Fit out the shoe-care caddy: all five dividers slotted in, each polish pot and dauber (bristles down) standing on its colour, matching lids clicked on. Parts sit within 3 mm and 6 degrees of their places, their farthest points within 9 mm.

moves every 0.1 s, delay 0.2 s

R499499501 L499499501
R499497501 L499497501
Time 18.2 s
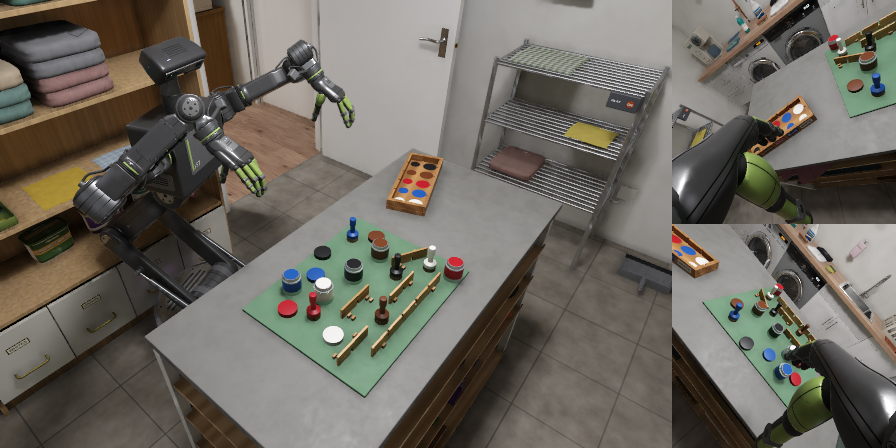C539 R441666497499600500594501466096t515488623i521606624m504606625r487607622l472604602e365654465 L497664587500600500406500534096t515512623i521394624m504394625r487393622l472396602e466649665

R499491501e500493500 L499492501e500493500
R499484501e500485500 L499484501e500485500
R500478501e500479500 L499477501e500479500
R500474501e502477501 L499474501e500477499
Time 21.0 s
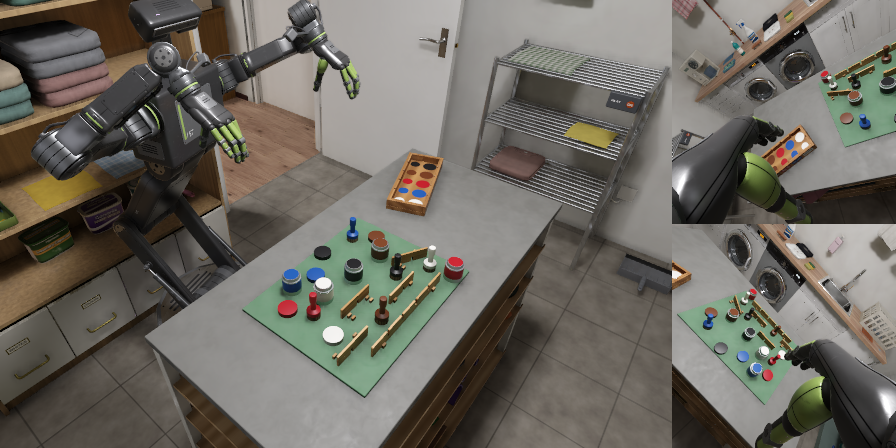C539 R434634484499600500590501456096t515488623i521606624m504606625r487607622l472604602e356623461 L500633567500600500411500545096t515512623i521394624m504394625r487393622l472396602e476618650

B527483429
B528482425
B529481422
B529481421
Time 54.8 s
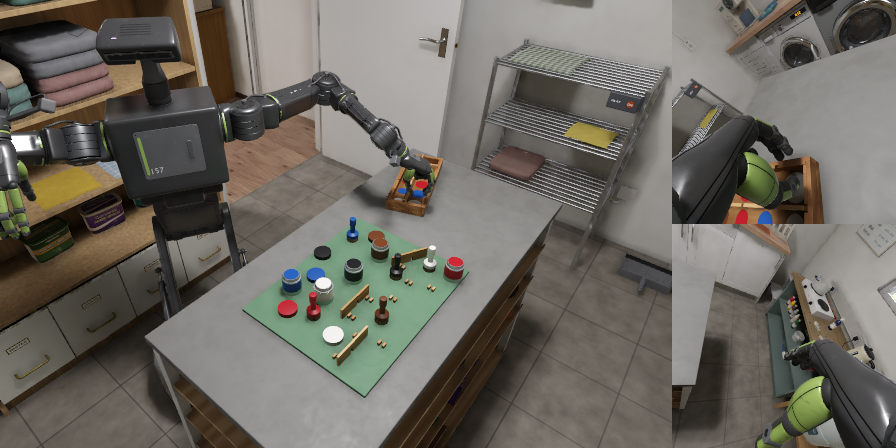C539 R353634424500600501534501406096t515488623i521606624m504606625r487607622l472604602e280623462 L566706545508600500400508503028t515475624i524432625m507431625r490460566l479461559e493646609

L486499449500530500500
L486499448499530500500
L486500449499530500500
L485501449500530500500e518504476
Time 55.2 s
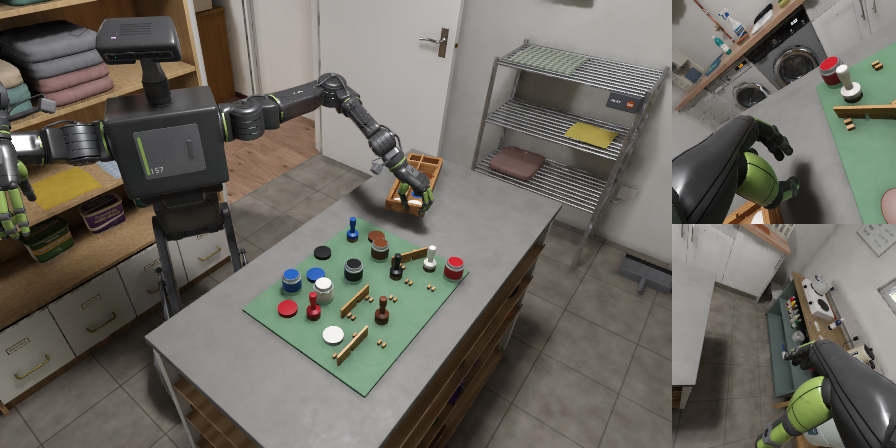C539 R353634424500600501534501406096t515488623i521606624m504606625r487607622l472604602e280623462 L560706522507600496412508547028t515475624i524432625m507431625r490460566l478461560e498645604

L486502450500529499500
L487503453500527499500
L488505459500524500500
L491507469500519500500
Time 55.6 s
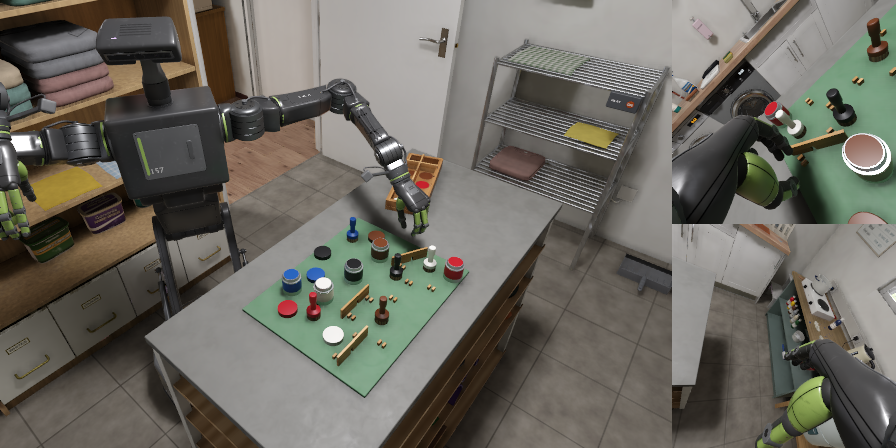C539 R353634424500600501534501406096t515488623i521606624m504606625r487607622l472604602e280623462 L553707500505600493441509580028t515475624i524432625m507431625r490460566l478461560e505646593

L494508479500513499500
L496506489500507499500
L497504497500503500500
L498501500
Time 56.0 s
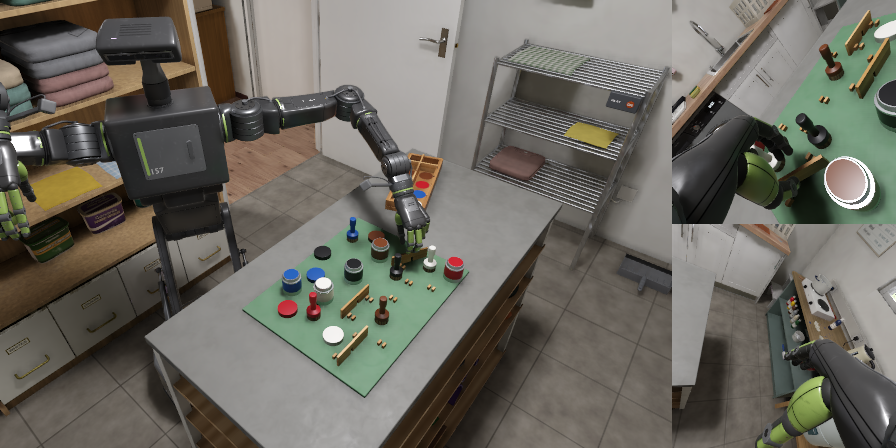C539 R353634423500600501534501406096t515488623i521606624m504606625r487607622l472604602e280623462 L550710487504600493463508592028t515475624i524432625m507431625r490460566l478461560e511647582

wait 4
L499499501
L499499502
hold
hold
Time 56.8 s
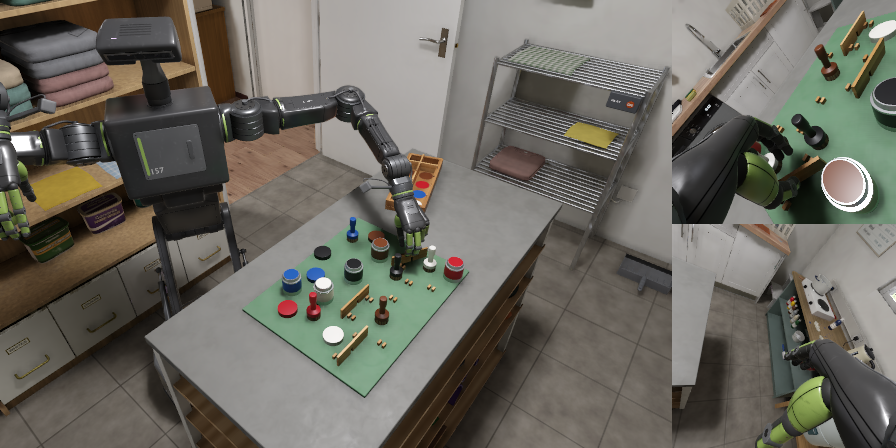C539 R353634424500600501534501406096t515488623i521606624m504606625r487607622l472604602e280623462 L550711487503600492464508593028t515475624i524432625m507431625r490460566l478461560e511647581

hold
L499507500t500497500i500505500m499505500
L500514500
L500515500i500505500m500505500
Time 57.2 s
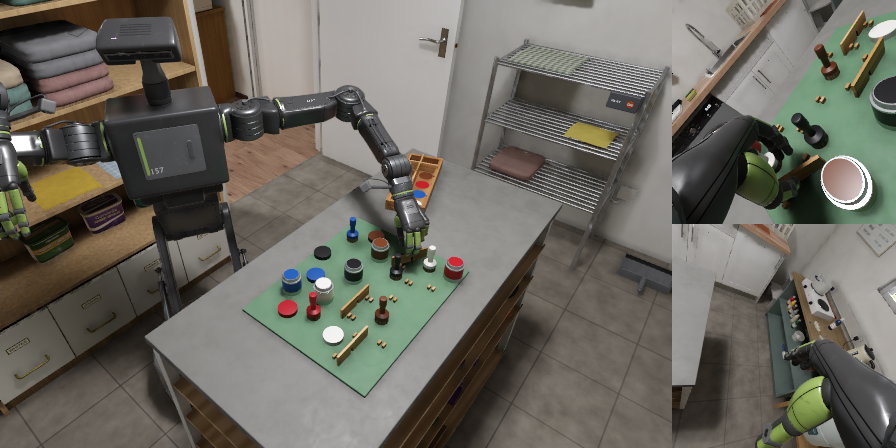C539 R353634424500600501534501406096t515488623i521606624m504606625r487607622l472604602e280623462 L550712487503600492464508593028t515475624i524432625m507431625r490460566l478461560e511647582

L499511501t500497500i500505500m500505500
L499505501i500505500m500505500
L499501501t500497500i500505500m500505500
Lt500497500i500505500m500505500
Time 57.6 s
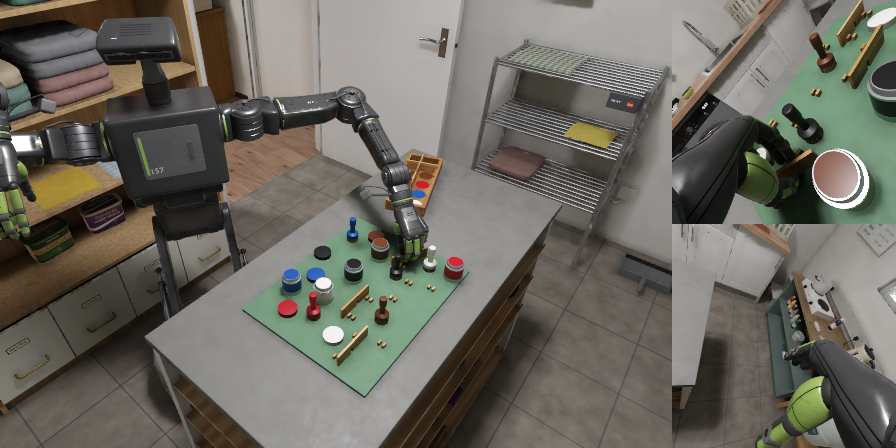C539 R353634424500600501534501406096t515488623i521606624m504606625r487607622l472604602e280623462 L550718487503600493464508593018t515471624i524439625m506438625r490460566l478461560e512647580

Lt500497500i500505500m500505500
Lt500497501i500505500m500505500
Lt500497501i500506500m500505500
Lt500496500m500505500
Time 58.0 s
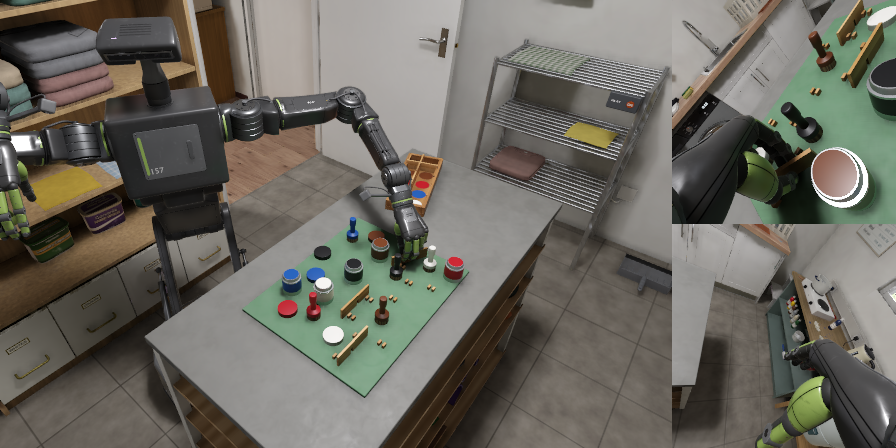C539 R353634424500600501534501406096t515488623i521606624m504606625r487607622l472604602e280623462 L550718487503600493464508593008t515468624i524445626m506444625r490460566l478461560e512647580

Lt500494500m500503500
Lt500491497i499504498m500503498
Lt502477491i497511495m499509494r500500498l501500498
Lt504465482i495517491m498516489r500500497
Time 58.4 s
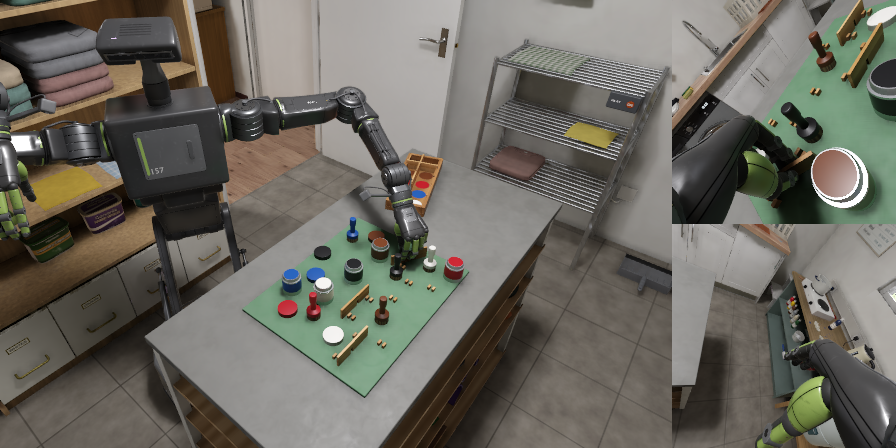C539 R353634424500600501534501406096t515488623i521606624m504606625r487607622l472604602e280623462 L550718487503600492464508593003t515466625i524448626m506448626r490460566l478461560e512647580

Lt505463480i494519490m498518489l501500497
Li494519490r500500497l501500497
Lr500500497
L499497500m498518489r500500497l500500498
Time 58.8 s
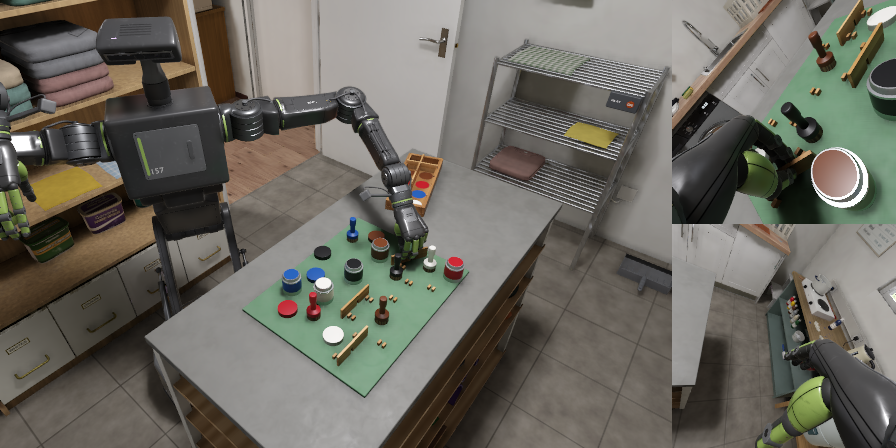C539 R353634424500600501534501406096t515488623i521606624m504606625r487607622l472604602e280623462 L550718487503600493464508593000t515463624i524449625m506448625r490460563l479461557e512647580

L499490500r500500497l500500498
L499480501500499500500
L501469505500497500500r500499497l500499498
L503463510500493500500
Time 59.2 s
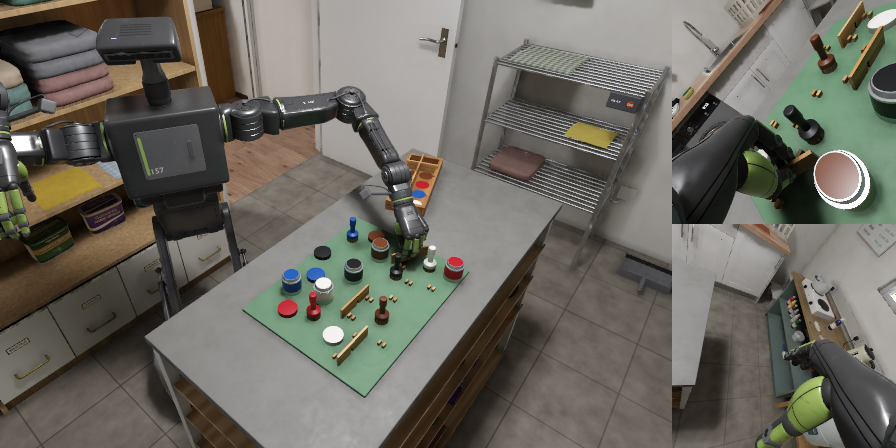C539 R353634424500600501534501406096t515488623i521606624m504606625r487607622l472604602e280623462 L550716487503600493464508593000t515463624i524449625m506448625r490460560l479461554e512647580

L509465522500485499500
L514471534500477499500r499499498l500499499e489499524
L517480541500472499500e488501525
L518490544501470500500e488501521
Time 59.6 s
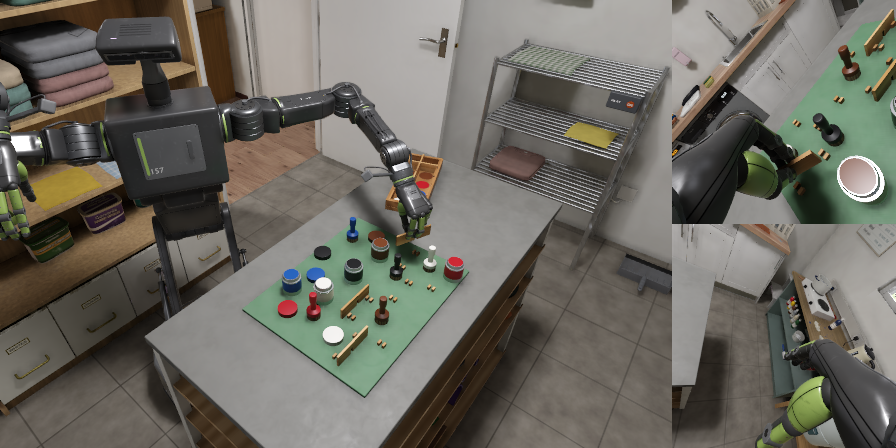C539 R353634423500600501534501406096t515488623i521606624m504606625r487607622l472604602e280623462 L553702494505600493449508585000t515463624i524449625m506448625r490459558l479460552e509646586

L518496546501468500500i494520490r500498499l500499499
L518498547501468499500
L517499547501468499500
L515499547501468500500
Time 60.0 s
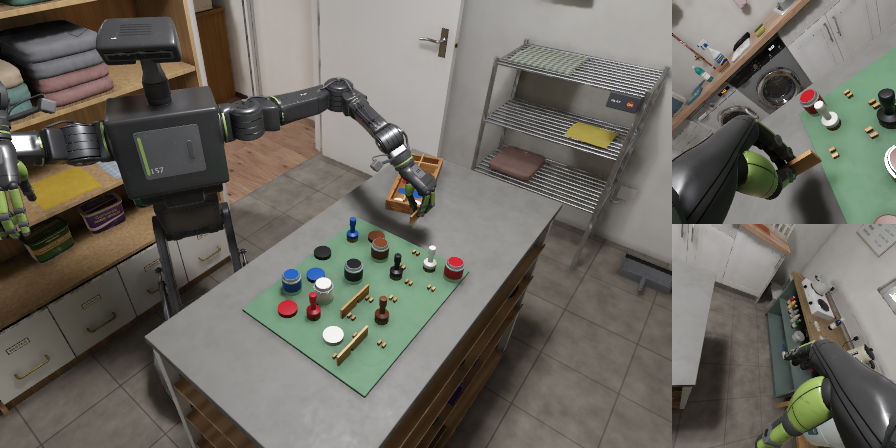C539 R353634424500600501534501406096t515488623i521606624m504606625r487607622l472604602e280623462 L562698514508600497416508553000t515462624i524449625m506448625r490458556l478459551e503646596

L514499547501468500500
L514499548502468500500e496502506
L512499547502469500500
L511499548501469500500
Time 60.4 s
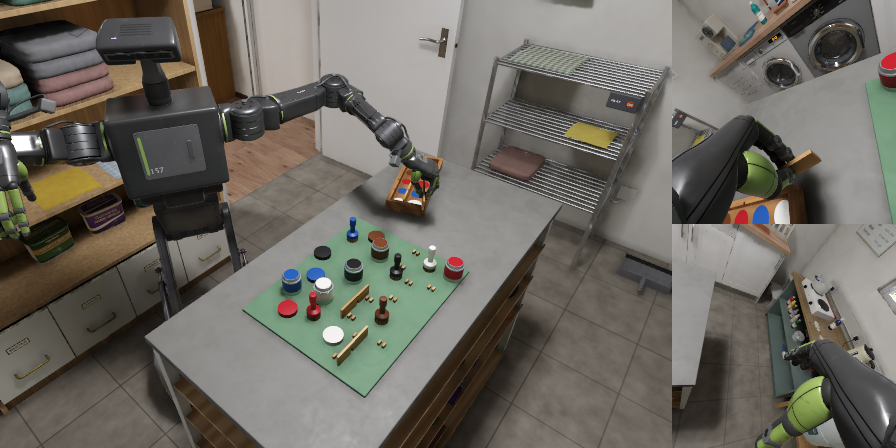C539 R353634424500600501534501406096t515488623i521606624m504606625r487607622l472604602e280623462 L569698535508600502401508508000t515462624i523449626m506448625r490457556l478458551e500645601

L510499548501468500500
L509499548502468501500
L508500548502469501500
L507501549501469501500e503503497
